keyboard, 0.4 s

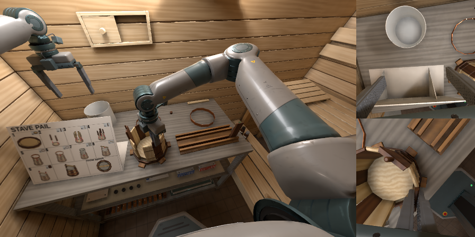R -107 490 327, 1 100 0, 69 0 -72, 7. L -483 309 485, 0 100 0, 97 0 24, 128. Base. Camera 1508, 0 71 71, 100 0 0

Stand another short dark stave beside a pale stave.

R> f13 x7
